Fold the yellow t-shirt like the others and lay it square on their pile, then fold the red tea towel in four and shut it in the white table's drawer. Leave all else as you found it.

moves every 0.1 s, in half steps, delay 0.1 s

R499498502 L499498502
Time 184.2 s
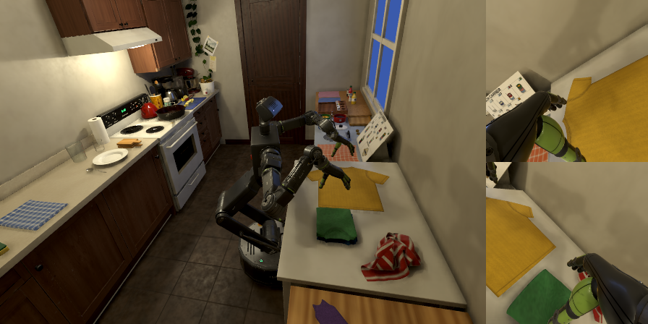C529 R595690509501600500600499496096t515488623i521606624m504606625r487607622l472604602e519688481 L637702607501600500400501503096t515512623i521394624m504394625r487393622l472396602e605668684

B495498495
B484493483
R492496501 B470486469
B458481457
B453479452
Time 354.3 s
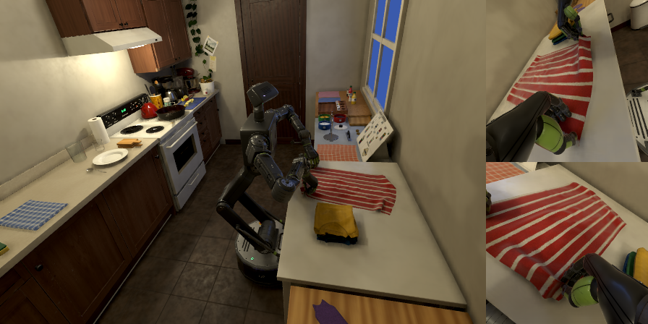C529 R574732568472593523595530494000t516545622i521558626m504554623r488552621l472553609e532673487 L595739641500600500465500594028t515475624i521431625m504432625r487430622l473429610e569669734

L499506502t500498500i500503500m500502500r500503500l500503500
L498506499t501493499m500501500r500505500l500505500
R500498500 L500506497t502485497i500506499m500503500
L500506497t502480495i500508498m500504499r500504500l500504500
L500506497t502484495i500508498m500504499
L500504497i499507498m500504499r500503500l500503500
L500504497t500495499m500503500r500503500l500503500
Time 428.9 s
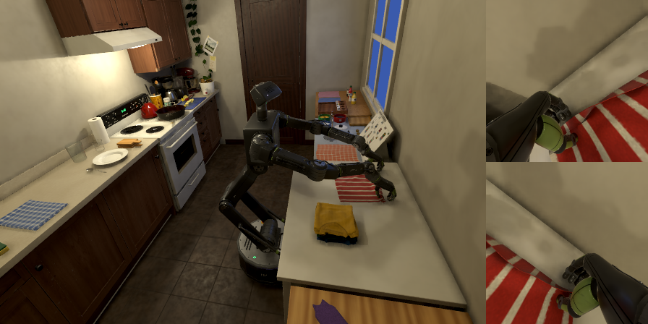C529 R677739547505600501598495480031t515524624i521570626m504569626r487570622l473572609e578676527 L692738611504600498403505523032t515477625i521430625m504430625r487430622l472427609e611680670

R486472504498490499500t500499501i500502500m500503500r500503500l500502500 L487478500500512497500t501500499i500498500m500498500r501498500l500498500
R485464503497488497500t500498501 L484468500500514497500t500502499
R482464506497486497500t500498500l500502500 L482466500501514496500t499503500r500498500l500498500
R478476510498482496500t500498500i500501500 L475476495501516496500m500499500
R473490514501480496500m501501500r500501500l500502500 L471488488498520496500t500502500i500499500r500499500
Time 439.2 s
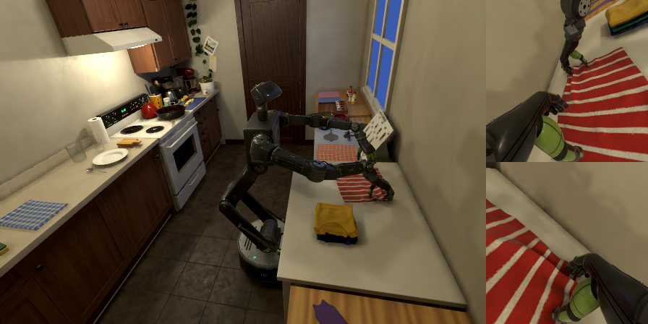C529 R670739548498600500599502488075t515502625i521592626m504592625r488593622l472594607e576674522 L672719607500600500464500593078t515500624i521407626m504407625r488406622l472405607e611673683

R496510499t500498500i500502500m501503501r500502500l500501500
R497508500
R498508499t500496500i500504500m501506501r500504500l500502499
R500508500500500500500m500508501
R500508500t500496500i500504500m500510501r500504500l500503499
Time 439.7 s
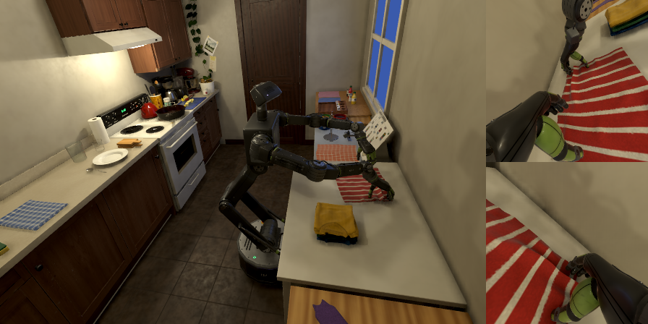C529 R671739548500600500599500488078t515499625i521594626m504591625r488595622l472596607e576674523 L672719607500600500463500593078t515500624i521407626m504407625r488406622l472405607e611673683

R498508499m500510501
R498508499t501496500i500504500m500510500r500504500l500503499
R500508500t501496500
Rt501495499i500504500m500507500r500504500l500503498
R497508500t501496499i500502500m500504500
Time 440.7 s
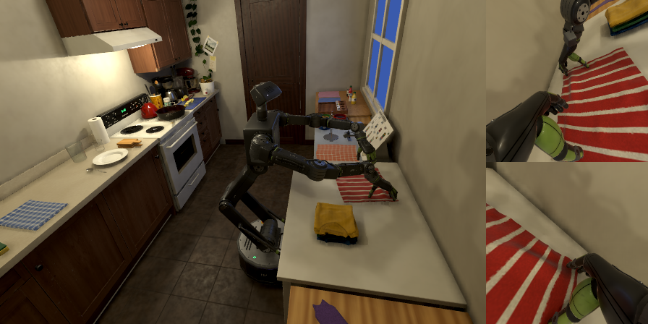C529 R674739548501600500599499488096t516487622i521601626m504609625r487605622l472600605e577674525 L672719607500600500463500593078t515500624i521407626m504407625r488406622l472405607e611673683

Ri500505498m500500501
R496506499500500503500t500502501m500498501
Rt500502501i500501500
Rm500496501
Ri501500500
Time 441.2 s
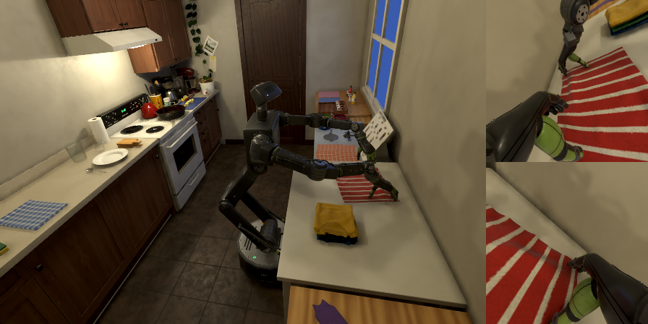C529 R674740548502600500599498488096t515486622i521606624m504611624r487607622l471605602e577674525 L672719607500600500463500593078t515500624i521407626m504407625r488406622l472405607e611673683

Ri500499500m500495501
R492500501500498503500t500504501i500498501m500493502r500499500l501499501 Lt500499500i500501500m500501500r500501500
R489482501500494503500m500492502 L498498499500502500500
R487466502500490503500t500505501i500493501m500493501r500493500l501495503 L497498497500504500500t500497500i500499500r500502500l500501501
R487454502502488501500t500501500i500496501m500498499r500497500l500499501 L494498498500504500500t500499500i500501500m500501500
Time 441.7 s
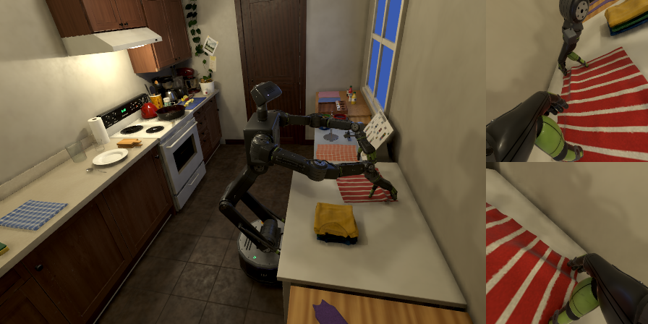C529 R674738548501600499600499491096t515490624i521605625m504604626r487606622l472603603e577674524 L672719607500600500464500593076t515499624i521408626m504408625r488407622l472405607e611674683

R482458506502484501500t500501500m500498499r500497500l500498501 L493498499500504500500t500497500i500500499r500502500l500502501
R467470514502476501500 L494498498500504500500t500493501i500503500m500502500
R455482522500470500500t500504501i500499500m500499500r500497500l500498501 L495500496500504500500t500498500i500499500m500501500r500502500
R452486522500468500500t500509502i500496501m500499501e473492464 L495500496500504500500t500501500i500502500m500502500
R452486522502468501500t500503501i500498500m500499500r500496500l499499501e476492469 Lt499500500m500501500r500502500l500501500
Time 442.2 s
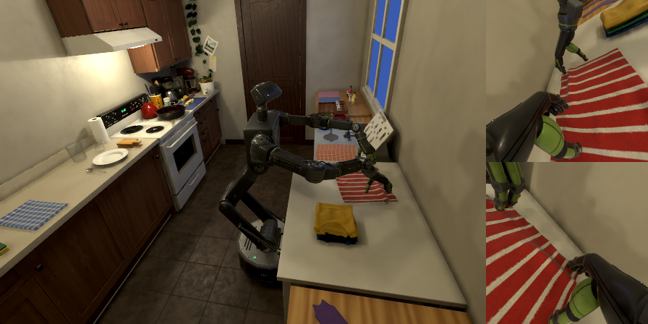C529 R666730551500600500599500512092t515493624i521600625m504601625r487601622l473598606e572670516 L671719606500600500468500595070t515494625i521408625m504409625r488409621l472408608e612674682

R452484522502466501500t500508501i500497501m500497500e476496472 L496498499500504500500t500494500i500504500
R451486524500466500500t500502499i500497499m500496499r500496500l500498501e481498476 L496500499t500499500i500501500r500502500l500501501
R451486524500468500500m500495500e480498477 L496500499500504500500t500495500i500503500m500502500
R452486525502468501500t500501499i500498499m500495500r500496500l500497501e480500480 L494500495500506500500t500502500i500502500m500503500r500502500l500502501
R452486525502466501500t499500500m500499500r500497500e483498483 L490502487498510499500
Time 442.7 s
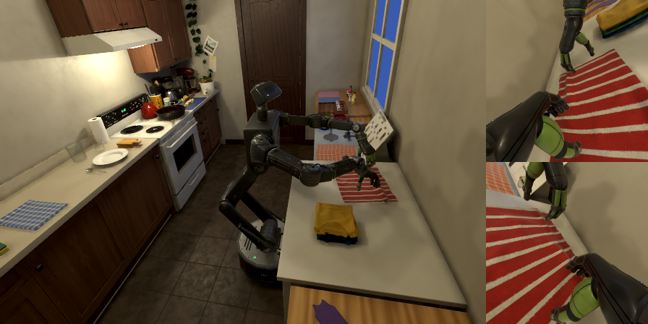C529 R653726557500600500591500542080t516500625i521595625m504596625r488596622l472596607e566669507 L671720606500600500471500596065t515491625i521412625m504411625r488411621l472410609e612674681

R452486522502466501500t500506501i500496501m500498500r500495500l500497501 L487506478500512500500t500501500i500501500m500503500r500502500l500501500
R452486522500468500500t500501500i500498500m500499500l500498501 L487506476500514500500i500501500
R455490528500468500500t500506500i500496500m500498500r500496500l500497501 L487506476500516500500t500499500m500501500r500502500l500502500
R463496537502466501500t500499499i500499499m500498500r500498500 L488508477500516500500t500494500i500504500m500501500l500501500
R471502543502466501500t500503500i500495500m500495500r500497500l500497501 L488506477498514499500t500499500i500501500r500502500l500502500
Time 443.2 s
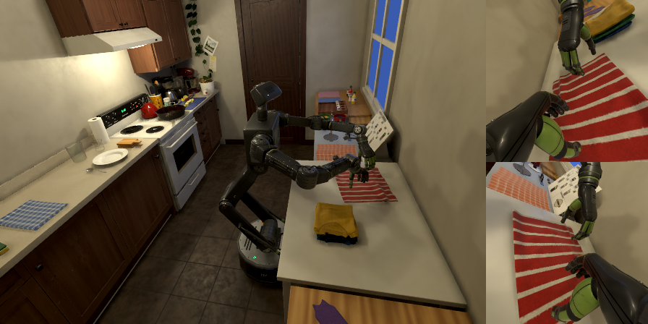C529 R641724563501600500573500568073t515505625i521591625m504594625r488590622l472591608e561668503 L668722600500600500484500599063t515492625i521414625m504414626r488414621l472412609e612675676

R474504546500466500500t500502500i500495500m500495500 L487506478498514499500t500493500i500504500m500503500l500501500
R474504546500468500500t500504500i500494500m500495500r500496500l500497501 L487506478500514500500t500500499i500501500m500501500r500502500l500501500
R474504546500468500500m500495500 L485506477500514500500t500495500i500503500m500501500l500501500
R474504546502466501500t500504500i500497500m500499500r500496500l500496500e522502521 L487508476500514500500t500502500i501500500m500501500
R473502548502466501500t500501500m500498500r500498500l500498500e519506521 L488512477500512500500i500499500
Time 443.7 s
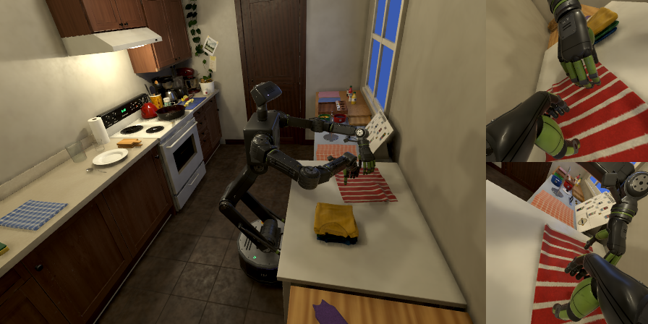C529 R634725575500600500548500588062t515508624i521585625m504586625r488585622l472588609e563671506 L665724593500600500497500600055t515487624i521418625m504416626r488416621l473415609e612676668

R476504543500468500500t500505500i500496500e519512524 L487514476500512500500i500499500
R483512541500470500500t500501500i500499500m500498500e522516529 L485516474500512500500
R490520539500470500500t500505500i500497500e525518535 L485516474500510500500
R493520539500470500500t500499500i500501500m500498500 L487516476498510499500
R494516532500476500500 L488512480498510499500
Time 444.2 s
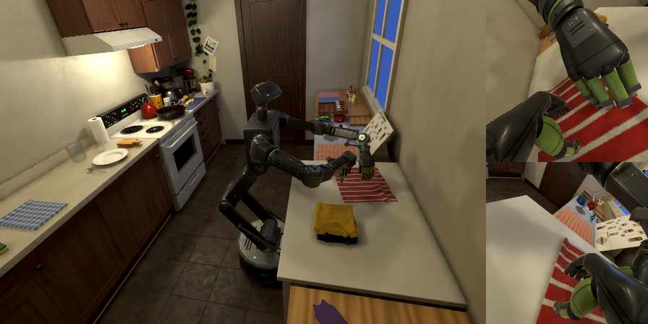C529 R630729586500600500520500598056t515512625i521581625m504585625r488584622l472586609e569674512 L662729586500600500508500600057t515489624i521417625m504417626r488416621l473415609e611677659

R496508517500486500500 L492506491
hold
hold
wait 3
L496496502
hold
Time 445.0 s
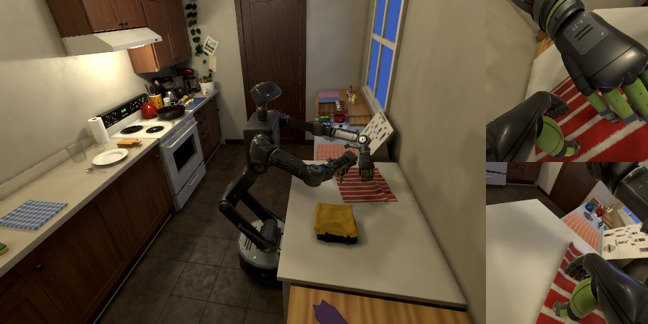C529 R629731590500600500511500599057t515511624i521583625m504584625r488584622l472586609e571676516 L662731584500600500512500599057t515489624i521417625m504417626r488416621l473415609e611678656

hold
R499512504501500498500 L497514500
R500528506503500500500 L496528499497500500500
R500532506 L496530499
R499524504 L497524500
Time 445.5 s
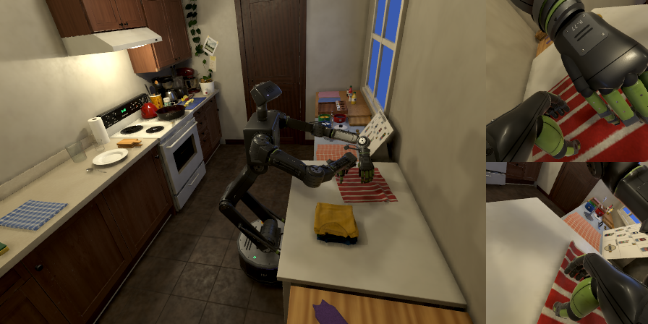C529 R629734590500600501511499599057t515511624i521583625m504584625r488584622l472586609e571678517 L661734583500600499512501599057t515489624i521417625m504417626r488416621l473415609e610679655

R497518500 L496518502
R497514500 L497512503
R497510500 L499506502
R499506502 L496506502
hold
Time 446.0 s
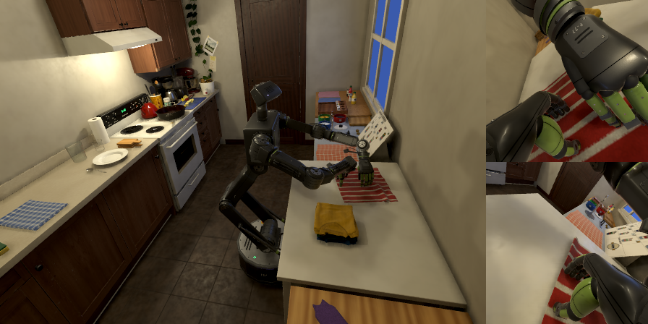C529 R629739591500600502511498599058t515510624i521583625m504583625r488584622l472586609e571681518 L661739583500600499512501599057t515489624i521417625m504417626r488416621l473415609e609681653

L497506503
Rt500501500
Ri500499500r500496500l500496500 Lt500499500i500501500r500505500l500504500
Rt500508500i500496500m500498500r500494500l500493500 Lt500492500i500504500m500502500r500506500l500506500
Rt500516499i500492500m500496500r500494500 Lt501485499i500507500m500504500
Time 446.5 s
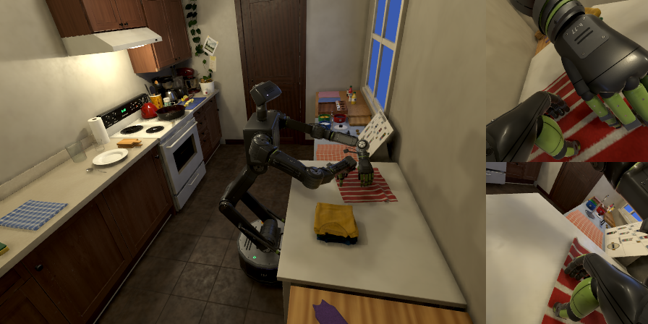C529 R630739591500600501511499599058t515510624i521583625m504583625r488583622l472585609e571681519 L661739583500600499512501599057t515490624i521417625m504417625r488417622l473416609e609681653

Rt501521497i500490499m500494499 Lt501481498i500509499m500505499r500503500
Rt501521496i500489499m500493499r500496500l500497500 Lt502480497i500510499m500507499r500503500l500503500
Rt501512498i500492499m500493500r500494500l500494500 Lt501487498i500508499m500507499r500506500l500505500
Rt500502500r500493500l500493500 Lt500496500m500506500r500507500l500507500
R496502499t499496502m500496501r500493500l500493500 L497504503t499502501r500507500l500507500
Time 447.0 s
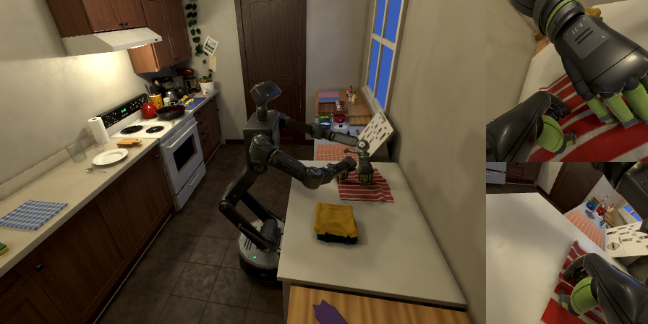C529 R630739591500600502511498599025t516532621i521570624m504575624r488575622l472577609e571681519 L661739583500600498512502599028t516469622i521428624m504424624r488424622l472423609e609681653

Rt499495502i500499501r500494500l501495500 Lt499504501m500503500r500506500l500506500
Rt499495502i500500501m500498501l501496500 Lt499505501i500500501m500502501
Rt500496501
Rt500494501i500502500m499500500r500501500l500501500 Lt499506502i500498501m500500501r500499500l500499500
Rt500491501i500506500m500503500r500506500l500506500 Lt499509501i500495500m500497500r500494500l500494500
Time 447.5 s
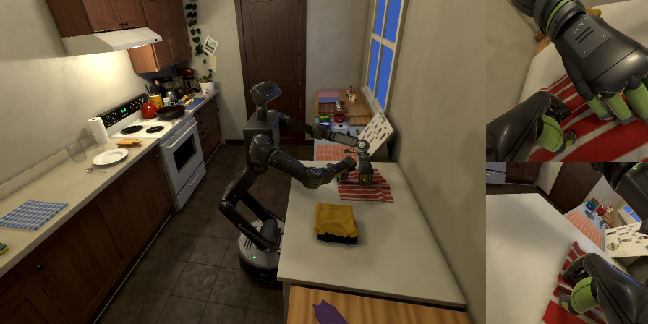C529 R629739591500600502511498599026t515529623i521568625m504571625r488567622l473569609e571681519 L661739583500600498512502599026t516471623i521431625m504428625r488433622l472431609e609681653

Rt500490501i500507500m500504500r500509500l500509500 Lt499510501i500494500m500496500r500491500l500491500
Rt500490501i500506501m500504501r500508500l500508500 L498506506t500511501i500494500m500496500
Rt500491501m500503501 Lt500510501i500495500m500497500
Rt500491501m500503500 Lt500509501
Ri500501500 Lt500509501i500499501m500498501
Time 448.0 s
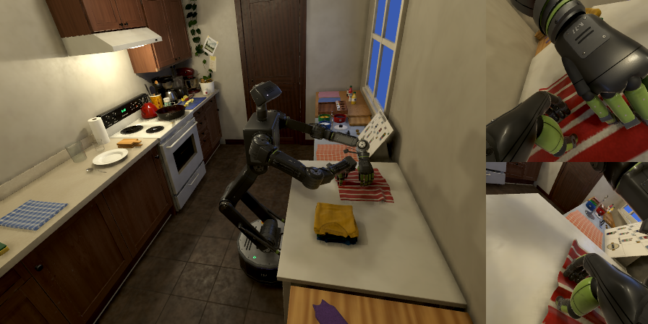C529 R629739591500600502511498599040t515520624i521575626m504575625r488576622l473578609e571681519 L661739583500600498512502599040t515479624i521424625m504424625r488424622l472422609e609681653

Rt500498500i500499499m500501500r500495500l500495500 Lt500503501i500503501m500502501r500502500l500502500
R498506499t500506499i500496499m500498500r500493500l500493500 Lt501494500i500503500m500501500r500504500l500504500
Rt501512499i500493499m500496500 Lt501485498i500506499m500503499
Rt501518497i500491499m500494499 Lt502479496i500508498m500505499r500504500l500503500
Rt501520496i500491499m500494499 Lt502480495i500509498m500505499l500502500
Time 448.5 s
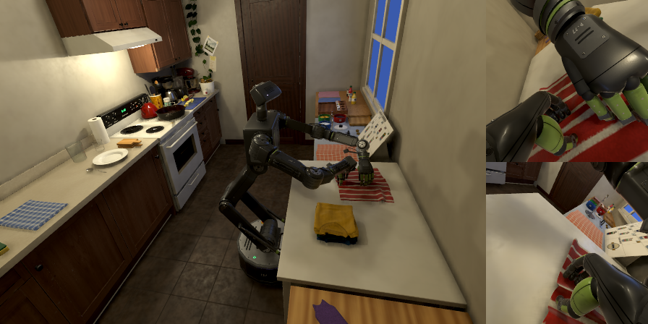C529 R630739591500600501511499599033t516524623i521571625m504574625r488570622l473572609e571681519 L661739583500600499512501599033t515474624i521427625m504426625r488427622l472426609e609681653

Rt501515496i500492498m500494499r500498500l500498500 Li500508499m500505500r500504500l500504500
Rt500506499i500495499m500496500r500496500l500496500 Lt500497500i500504500m500504500r500504500l500505500
Rt500497501i500498500r500495500l500495500 Lt499504502i500501501m500502501r500504500
Rt499493503i500501501m500499501r500495500l500495500 Lt499506503i500499501r500504500l500504500
Ri500502501r500498500l500498500 Lt499506502r500502500l500502500
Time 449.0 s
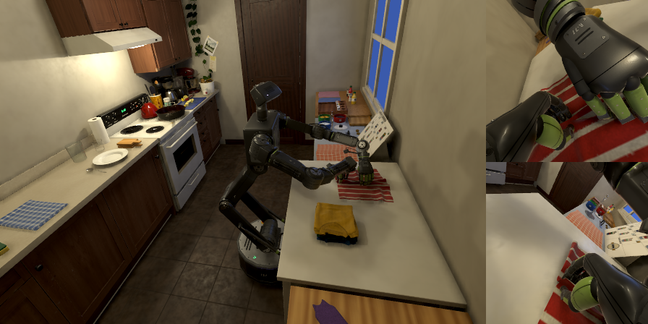C529 R630740591500600502511498599011t516539621i521562623m504567624r488565622l472567609e571681519 L661739583500600498512502599014t516462621i521434624m504432624r488433622l472431609e609681653

Rt499493502i500504501m500501501r500501500l500501500 Lt499507502i500498501r500499500l500499500
Rt499494502i500504501m500502501r500499500l500499500 Lt499505502m500499501r500502500l500502500
Rt500499501i500501501m500501501 Lt500499500i500501500m500501500
Rt501507499i500496500m500499500 Lt501492498i500504499m500502500
Rt502514495i500492498m500496499 Lt501484495i500509498m500505499
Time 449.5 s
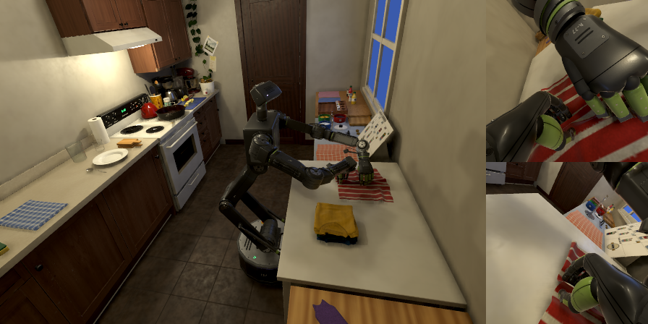C529 R630739591500600502511498599017t515534623i521565625m504567624r488563622l472565609e571681519 L661739583500600498512502599018t516466623i521434625m504432625r488436622l472434609e609681653

Rt502517494i500490497m500495499r500499500l500499500 Lt501484494i499509497r500501500
R497504500t501513495i500492498m500495499r500498500l500498500 Lt501488495i499508498m500504499r500502500l501502500
Lt501491496i499507498m500503499r500503500
Rr500498500l500498500 L498504506t501492497l500502500
Rt501508497m500498500r500498500 Lm500502500
Rt500507498l500499500 Ll500501500
Rt500505499i500495499l500499500 Lt501494498i500506499r500502500l500502500
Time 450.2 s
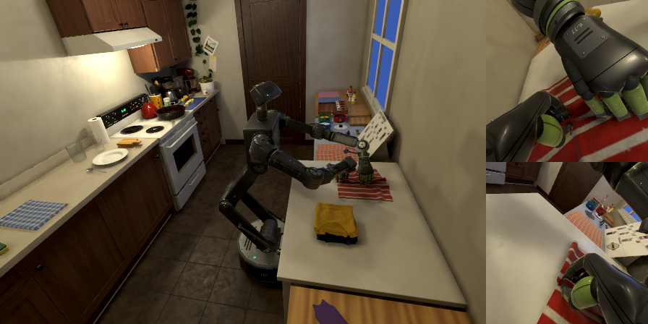C529 R630739591500600502511498599002t516544621i521559624m504562624r488561622l472562609e571681519 L661739583500600498512502599002t516456620i520439624m504438624r488438622l472437609e609681653

Rt500504499i500496499m500499500r500498499l500499500 Lt501495499
Rt501509497i499493498m500497500l500498500 Lt501491497i500508498m500503499r500503499
Rt501511496i499492498r500498500 Lt501489496i500509498l500501500
Rt501512495m500497499r500498500 Lm500503499
Rt501513495i500491497m500496499 Lt501489495i500509497r500503500
Ri500490497r500498500l500499500 Lt501488495i500510497m500504499l500501500
R497502500 L499504504
Rt501514494r500498500l500499500
R497502500m500496499r500498499l501499500 L496502505t501487495m500504499r500503499l500501500
R497498500 L496498505
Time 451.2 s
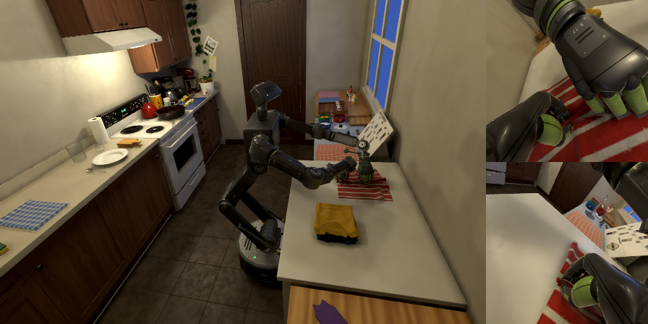C529 R630739591500600502511498599001t516543622i521559625m504560624r487558622l472559609e571681519 L661739583500600498512502599001t516456621i521440625m504439624r488440623l472440609e609681653

R497490500 L498492506i499510497
R497476500i499489496r500498500l500499500 L497478503r500503499l500501500
R497460500t501515494e504478493 L497462503t501486494i499511496m500504498
R496452502e504474493 L496452502
R497452503e504476495 L497450503
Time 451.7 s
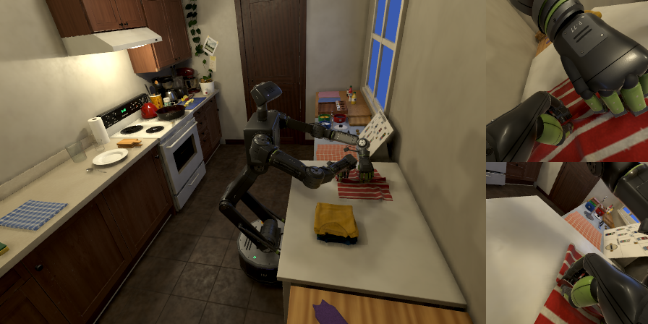C529 R630735590500600502511498599000t516544622i520559625m504559624r487556622l473558609e571678517 L661735583500600499512501599001t516456622i521440625m504440624r487441622l472441609e610680655

R497452503i500488496m501496499l500499500e504476495 L497450500r500502500
R499452502 L499452502e507474504
R499452502t502515493r500498500 L497454503e509470505
R499452502i500487496 L499452502e504476501
R497464500 L497462500m501504499e503484497
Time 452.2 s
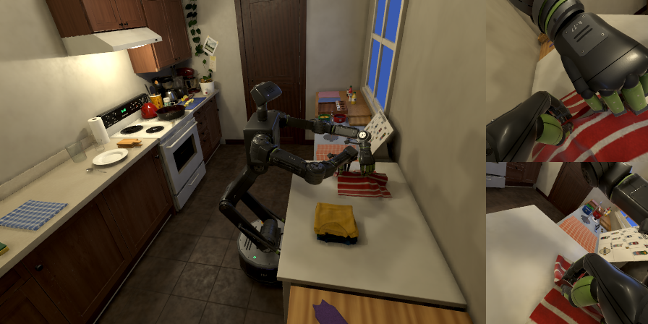C529 R630722591500600501511499599000t516544622i521559625m505558624r487556622l472557609e572672516 L661722583500600499511501599001t516456622i521440625m504440624r487442622l472441609e612674658

R497482500t501516493
Rm500496498l500499500
Ll500501500
hold
hold
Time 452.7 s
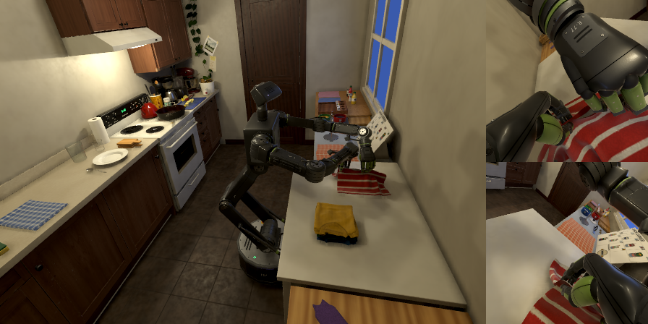C529 R630718590500600501511499599000t516543622i522559626m505558624r487555622l472556609e572669516 L661718583500600499512502599001t516456622i521440625m505440625r487442623l472441609e612672659

R496498502501500498500
Lr500502499
hold
Lm500505498
hold
R499496502 L497496503i500512496
R494484500 L495484503
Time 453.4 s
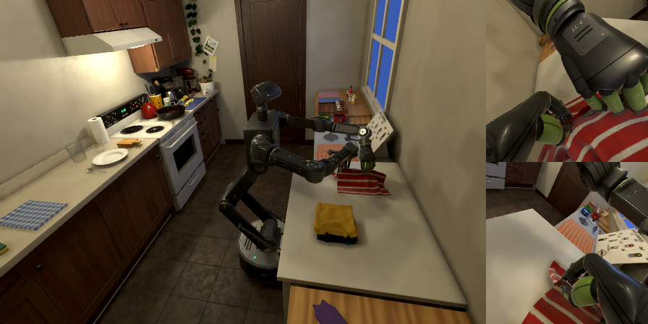C529 R629718590500600502511498599000t516543622i522559626m505558624r487555622l472556609e572670515 L661718583500600498512502599001t516456622i521440625m504440624r487443622l472442609e612672659

R490468502 L490468502
R487458502 L487458502
R487458502 L486458504
R487458502 L487458502
R489458504 L489458504
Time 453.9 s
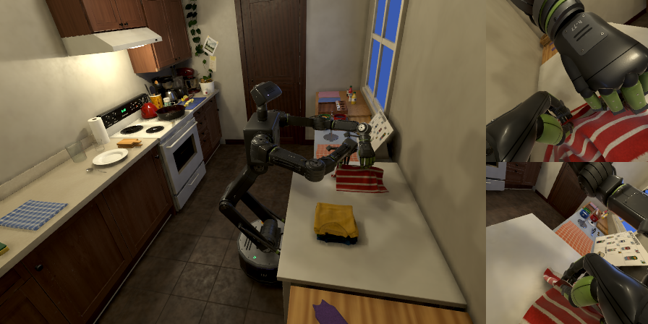C529 R628710591500600502511498599000t516543622i522559626m505558624r487555622l472556609e572666514 L659710584500600498512502599001t516456622i522440625m504440624r487443622l472442609e613669662

R489460504 L487458502
R489460501 L487460502
R487458502 L487458502
R487458502 L487458502
R487458502e498474496 L489460504
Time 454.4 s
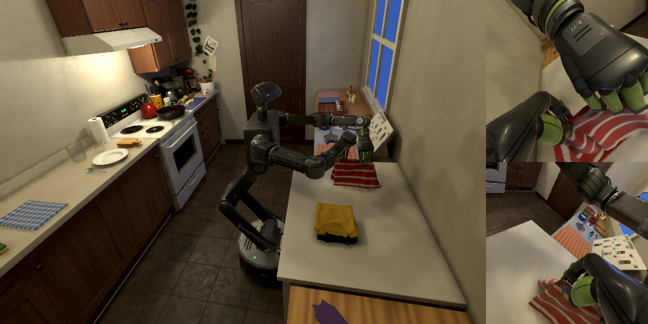C529 R625700591500600502511498599000t516543622i522559626m505558624r487555622l472556609e571662513 L657699584500600498512502599001t516456622i522440625m504440624r487443622l472442609e614665664

R487460502 L489460504
R487458502 L487458502
R487460502 L487460502
R492472501 L492472501
R496488502 L496488502
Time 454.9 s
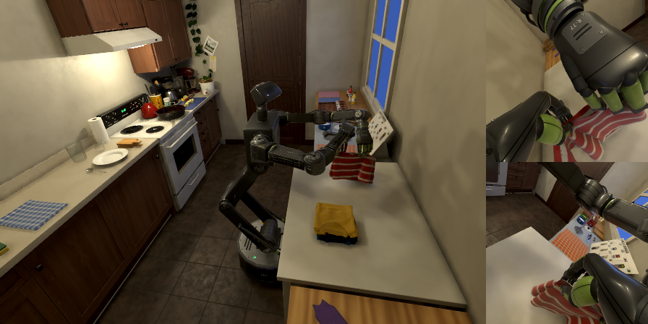C529 R622689591500600502511498599000t516543622i522559626m505558624r487555622l472556609e571655512 L654689584500600498512502599001t517456622i522440625m504440624r487443622l472442609e615661665

hold
L499498502
hold
hold
hold
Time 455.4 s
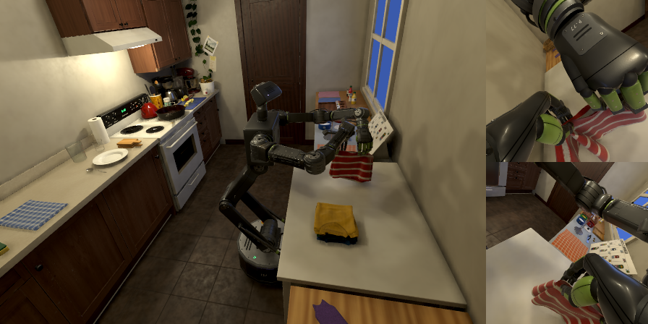C529 R622688591500600502512498599000t516543622i522559626m505558624r487555622l472556609e571655512 L654688584500600498512502599001t517456622i522440625m504440624r487443622l472442609e615660665

hold
hold
hold
hold
hold
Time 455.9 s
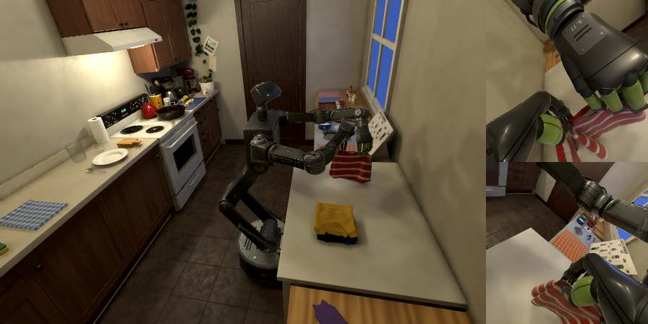C529 R622688591500600502511498599000t516543622i522559626m505558624r487555622l472556609e571655512 L654688584500600498512502599001t517456622i522440625m504440624r487443622l472442609e615660665

hold
hold
hold
hold
hold
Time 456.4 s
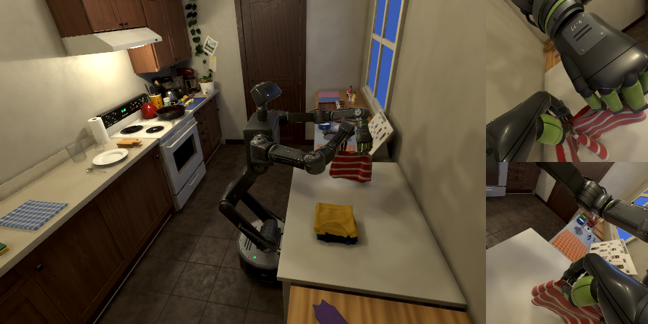C529 R622688591500600502511498599000t516543622i522559626m505558624r487555622l472556609e571655512 L654688584500600498512502599001t517456622i522440625m504440624r487443622l472442609e615660665

hold
hold
hold
hold
hold
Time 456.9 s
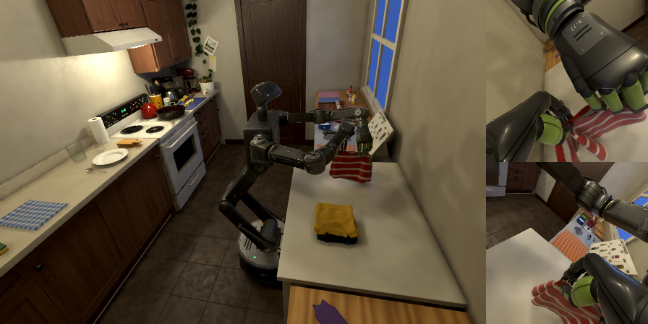C529 R622688591500600502511498599000t516543622i522559626m505558624r487555622l472556609e571655512 L654688584500600498512502599001t517456622i522440625m504440624r487443622l472442609e615660665

hold
hold
hold
hold
hold
